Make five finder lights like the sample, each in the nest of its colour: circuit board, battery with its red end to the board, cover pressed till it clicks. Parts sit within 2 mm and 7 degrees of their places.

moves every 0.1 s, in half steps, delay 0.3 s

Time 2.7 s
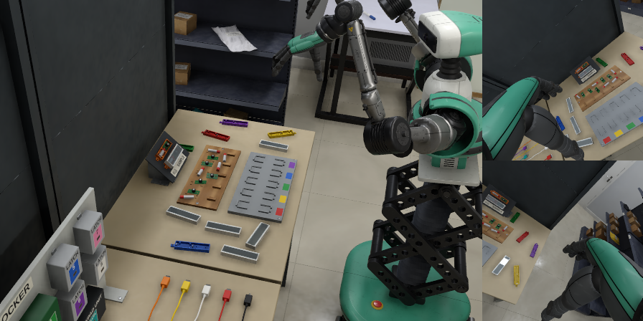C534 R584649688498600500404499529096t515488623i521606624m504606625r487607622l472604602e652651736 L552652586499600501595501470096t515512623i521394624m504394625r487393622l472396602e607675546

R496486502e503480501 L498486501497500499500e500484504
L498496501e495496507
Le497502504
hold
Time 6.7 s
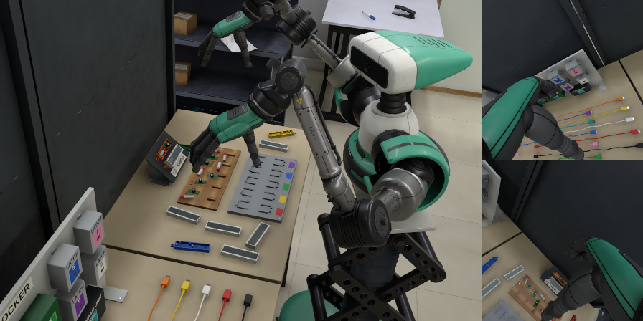C534 R503643578500600499400500497096t515488623i521606624m504606625r487607622l472604602e554642645 L506646471499600500600501503096t515512623i521394624m504394625r487393622l472396602e571668453

Ri502500500m502500500r501445484l504460505
Ri502500500r502441459l507438483
Rr502462446l506448457
Rr501487462l503475456
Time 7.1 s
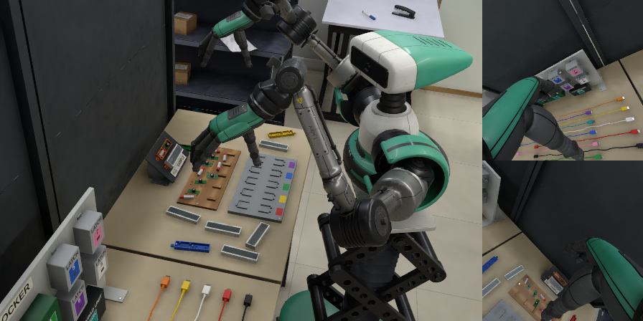C534 R503643578500600499400500497096t515488623i522605624m504606625r487591622l472598605e554642645 L506646471499600500600501503096t515512623i521394624m504394625r487393622l472396602e571668453

Rr501498484l500497473
Rr501500496l500500493
Rl501500498
R501502497497500499500l501500498
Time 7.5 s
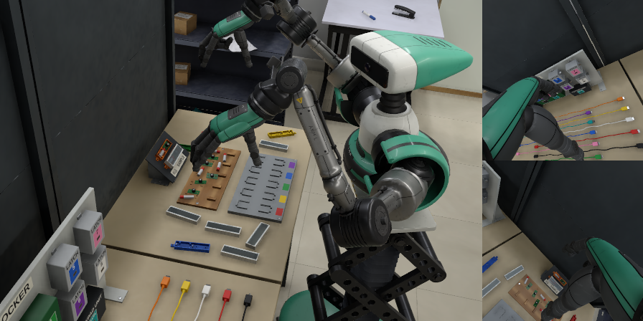C534 R503643578500600499400499497096t515488623i523606624m506606625r490540568l478538564e554642645 L506646471499600500600501503096t515512623i521394624m504394625r487393622l472396602e571668453

R503506487492498497500l501500498
R504510476484494495500
R508514462475490490500l500501499e493516508
R512516452466490486500e492518511
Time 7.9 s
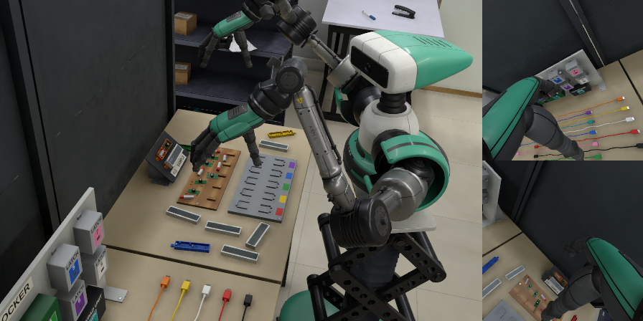C534 R503643577500600498400500497096t515488623i523606624m506606625r490540567l479538561e554643645 L506646471499600500600501503096t515512623i521394624m504394625r487393622l472396602e571668453

R520514441457490481500e490524512
R527508433447488475500e487532515
R537500426438488468500e487538518
R543486425431490460500e485544519
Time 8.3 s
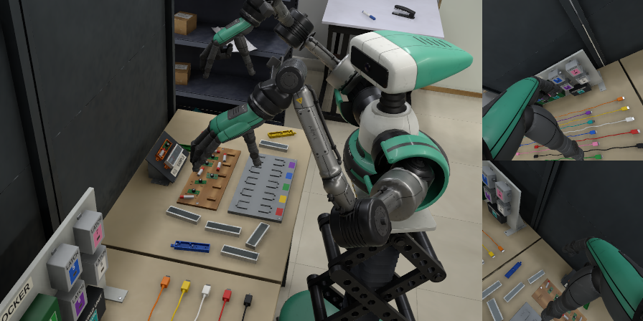C534 R505646568508597479401506490096t515488623i523606624m506606625r491540566l479539560e553645646 L506645471499600500600501503096t515512623i521394624m504394625r487393622l472396602e571668453

R550470430424492451500e486548521
R555448439419494440500e487554524
R551428455414496429500e492556529
R541408475412498416500e495558529
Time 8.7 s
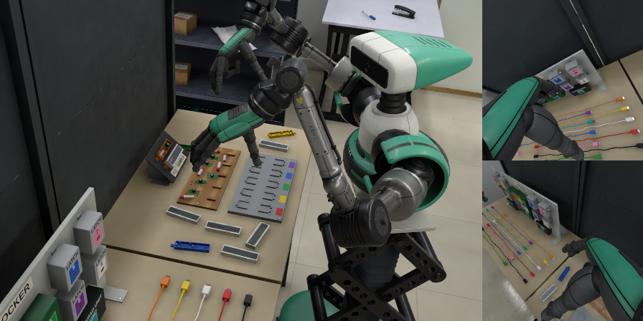C534 R513644552532575442405522476096t515488623i523606624m506606625r491540566l479539559e550653649 L506645471499600500600501503096t515512623i521394624m504394625r487393622l472396602e571668453

R523394502411498406500e493568526
R500382531410498395500e499568530
R469386560412498385500e504568531
R440396586413496378500e509568531
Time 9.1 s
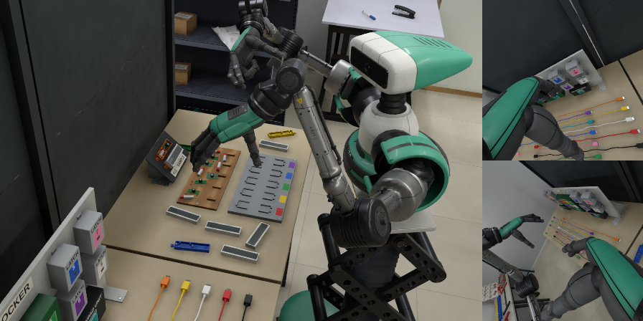C534 R524623543556496417428548449096t515488623i523606624m506606625r491540566l479539559e548666655 L506645471499600500600501503096t515512623i521394624m504394625r487393622l472396602e571668453

R410426607414492371500e510576529
R384460622416490367500e517572530
R365500629419488364500
R364546626421486363500
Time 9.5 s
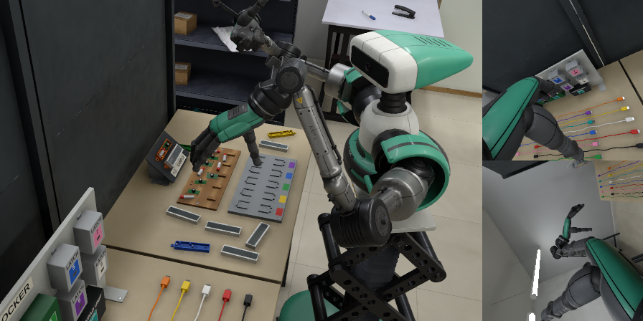C534 R515601557526424441468550420096t515488623i523606624m506606625r491540566l479539559e548676660 L506646471499600500600501503096t515512623i521394624m504394625r487393622l472396602e571668453

R373590610423482362500
R396626583425480361500
R425654555427478362500
R459674529430478363500
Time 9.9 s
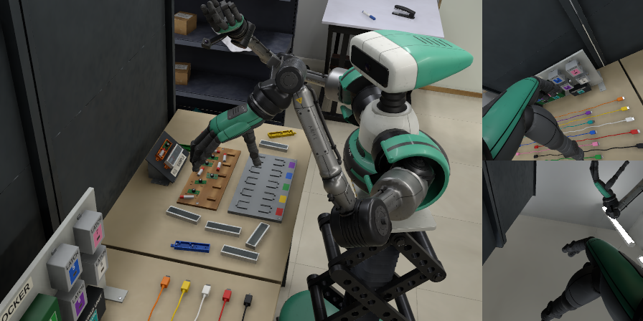C534 R486603584445417489508508401096t515488623i523606624m506606625r491540566l479539559e553689666 L506646471499600500600501503096t515512623i521394624m504394625r487393622l472396602e571668453

R491684513434484367500e530528525
R516690510440494374500e533522526
R528692520447508379500e536518527
R534688537456520388500
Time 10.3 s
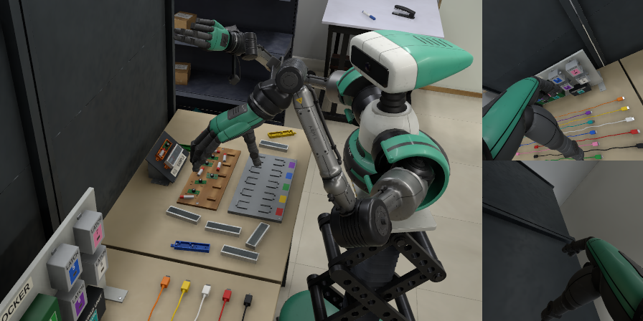C534 R470638595400497500502450413096t515488623i523606624m506606625r491540566l479539559e559698671 L506646471499600500600501503096t515512623i521394624m504394625r487393622l472396602e572668453

R536684556466534399500
R537674571475544410500
R539656579481550420500
R542636580487550433500
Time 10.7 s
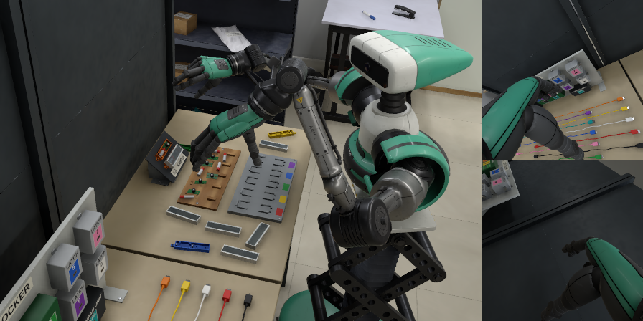C534 R477680600428569493449441437096t515488623i523606624m506606625r491540566l479539559e566702677 L506645471499600500600501503096t515512623i521394624m504394625r487393622l472396602e571668453

R545614574492548444500
R545592565497542453500e526506512
R542572553499536462500e520506508
R533554539499530471500e514504506
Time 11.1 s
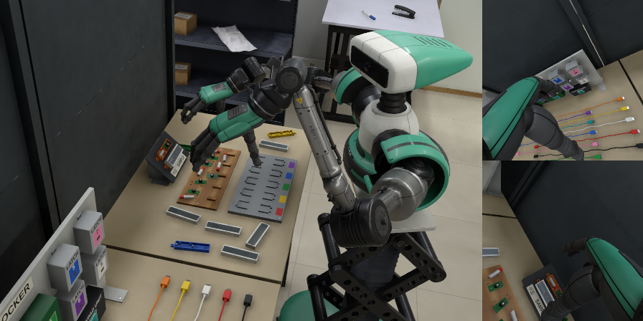C534 R487713615472596498409473469096t515488623i523606624m506606625r491540566l479539559e575705682 L506646471499600500600501503096t515512623i521394624m504394625r487393622l472396602e571668453

R523536529502522481500e509502505
R515520517501512488500
R508510507
hold
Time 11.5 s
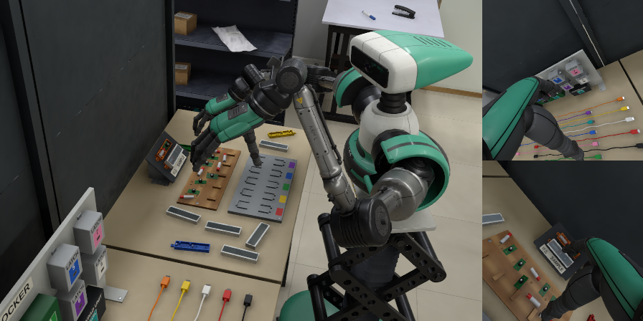C534 R496728626498600500400498494096t515488623i523606624m506606625r491540566l479539559e581705685 L506645471499600500600501503096t515512623i521394624m504394625r487393622l472396602e571668453

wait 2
L500500500
R500498500500502500500t500502500i500495501m500498500
R500500504500506500500t500507501i500490501m500493500
R501504511500510500500t500512501i501486501m500488500
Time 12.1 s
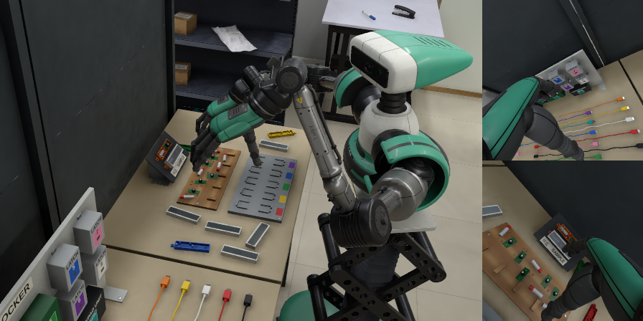C534 R497729627500600500400500496096t515488623i523606624m506606625r491540566l479539559e581705685 L506645471499600500600501503096t515512623i521394624m504394625r487393622l472396602e571668453

R501508520500520500500t500514501i501488500m500488500
R501512529501530502500t500511500i500489500m500488500
R499518538501540502500t500510500i500489500m500488500
R499522547500548500500t500511500i500488500m500488500
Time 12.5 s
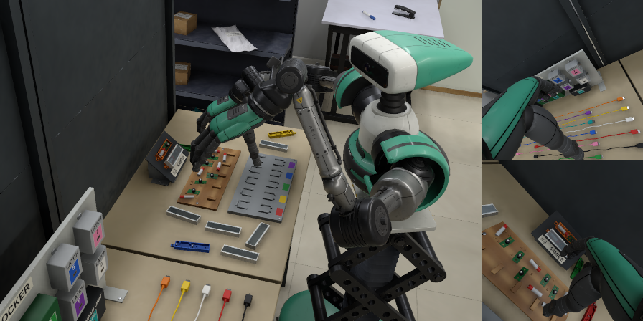C534 R497730628500600500400500501083t515497624i524593626m506597625r491540566l479539559e581705685 L506646471499600500600501503096t515512623i521394624m504394625r487393622l472396602e571668453

R500524554500556500500t500513500i500489500m500488500
R500528558503562501500t500511500i500495500m500490500
R501530560503564501500t500503500i500497500m500495500
R501528560503564501500t500502500m500497500
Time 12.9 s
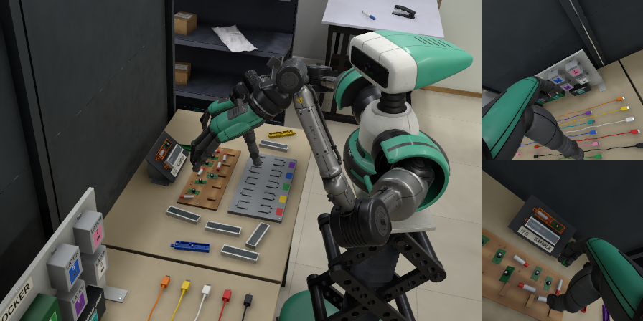C534 R497733637499600500405499531055t515511624i524579626m506582625r491540566l479539559e583706686 L506646471499600500600501503096t515512623i521394624m504394625r487393622l472396602e571668453

R499528561503564501500t500508499i499494499m500495499r500500499
R499528561503564501500t499500500i500499500m501499500
R499528561503564501500t500501500
R499528561503564501500t500498500
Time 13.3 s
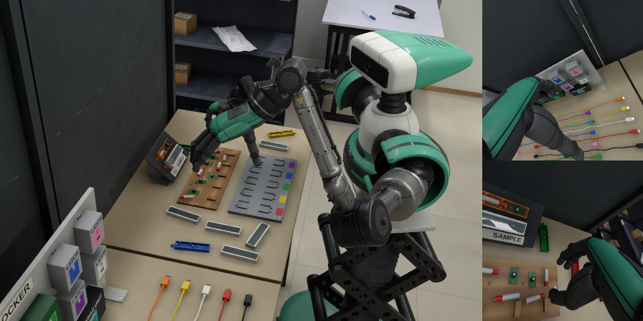C534 R497739649499600501428499569042t515518624i524574626m506575625r491540566l479539559e582708684 L506646471499600500600501503096t515512623i521394624m504394625r487393622l472396602e571668453

R498528559503564501500m500501500e479514481
R499528561503564501500e476508483
R499528561502564499500e474484493
R501530560502562499500e470462502
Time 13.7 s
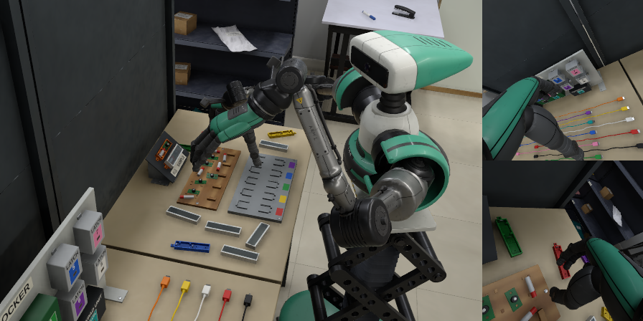C534 R497746663499600502471498596039t515520624i524573626m507574625r491540566l479539559e578714680 L506646471499600500600501503096t515512623i521394624m504394625r487393622l472396602e571668453

R500524558503560501500e470452503
R501524551503554501500e474466497
R501522542503544501500e479480493
R501522533500534500500e482492491
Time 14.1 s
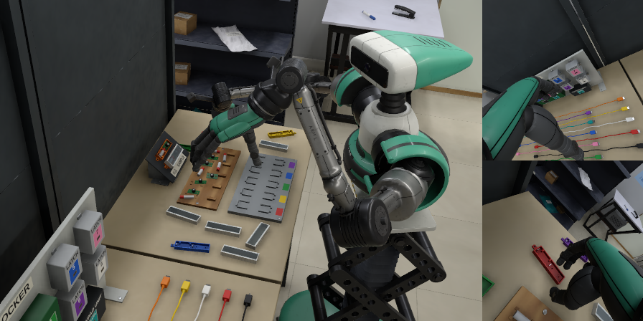C534 R497752674500600503510497599039t515520624i524573626m507574625r491540566l479539559e574710679 L506646471499600500600501503096t515512623i521394624m504394625r487393622l472396602e571668453

R500520522500522500500
R499518512500512500500
R500514504
hold
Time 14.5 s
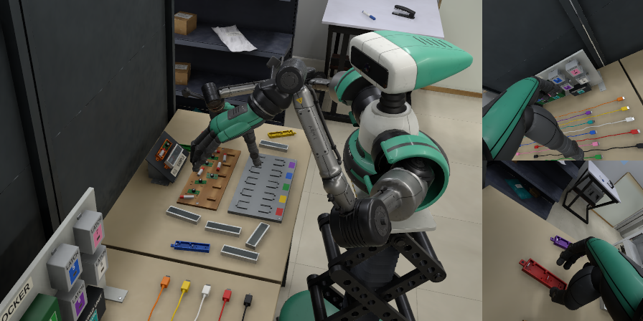C534 R497756682501600503539496592039t515520624i524573626m507574625r491540566l479539559e569705678 L506646471499600500600501503096t515512623i521394624m504394625r487393622l472396602e571668453

R502500499500500500500
hold
hold
hold
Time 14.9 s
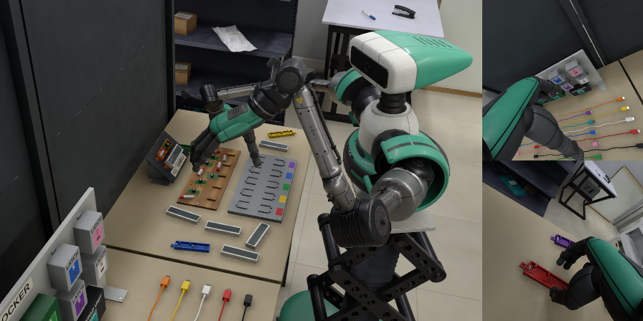C534 R497759683501600504542496591039t515520624i524573626m507574625r491540566l479539559e568706677 L506646471499600500600501503096t515512623i521394624m504394625r487393622l472396602e571668453

R496502500
R492506502
R492510502498498501500
R494516501
R497520499
R500522500t500502500i500497500m500497500
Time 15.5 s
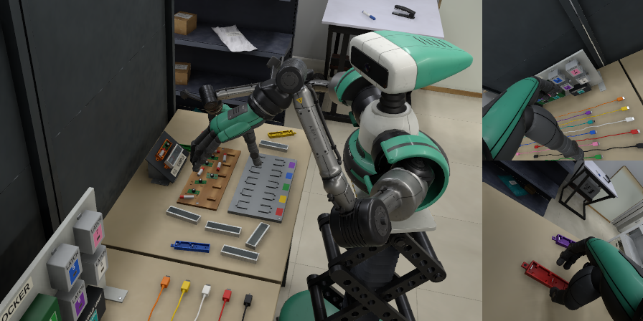C534 R496759683501600503542496591039t515520624i524573626m507574625r491540566l479539559e568707677 L506646471499600500600501503096t515512623i521394624m504394625r487393622l472396602e571668453

R501518502t500508500i500491500m500492500
R500514500t500511500i500487500m500488500
R500508500501500502500t500511500i500487500m500488500
Rt500505500i500498499m500496500
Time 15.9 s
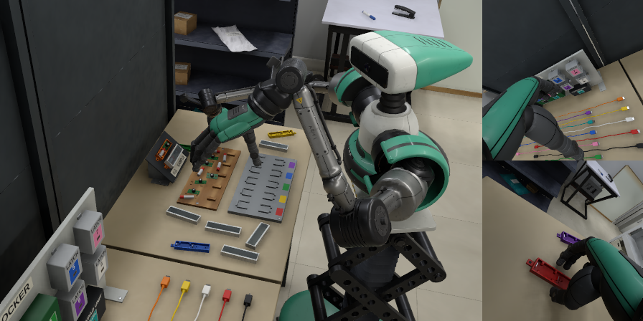C534 R496764683501600503541497591033t515522624i524570626m507571625r491540566l479539559e568708676 L506646471499600500600501503096t515512623i521394624m504394625r487393622l472396602e571668453

Rt501503499i499498499m500500499
Rt501508497i499497498m499499498r499500497l500500498
Rt502511497i499494498m499497498
Rr500500497l501500497
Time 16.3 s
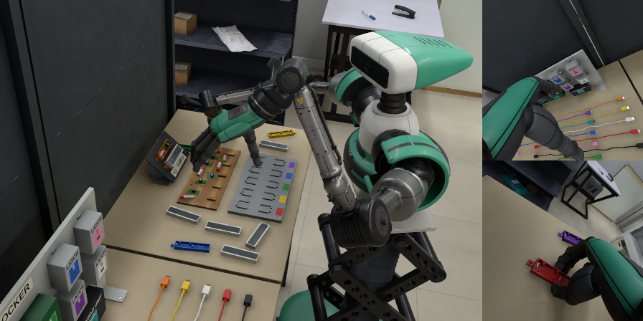C534 R495765683500600503541497591023t515526625i524564626m507564626r491540566l479539559e568708676 L506646471499600500600501503096t515512623i521394624m504394625r487393622l472396602e571668453

Rt502511497i499492498m500495498r500500497
Rl501501498
Rr500500497l500500498
Rl500500498
R500500500t501511498r500501497l500500498
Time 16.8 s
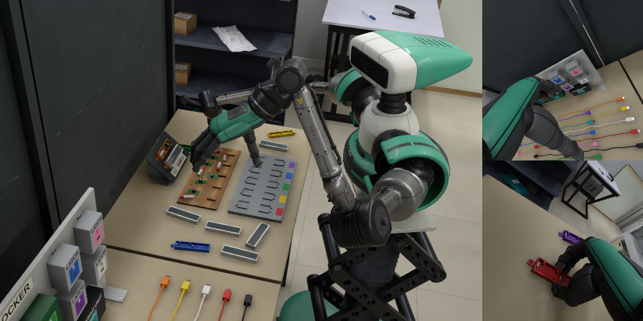C534 R495765683500600503541497591022t515528624i524564626m506565625r490540562l479539556e568708676 L506646471499600500600501503096t515512623i521394624m504394625r487393622l472396602e571668453

R500492500
R499484498r500501498l500501498
R501472488500492500500
R506466477500480500500t502512497r500501498l500501498
R513468462500466500500
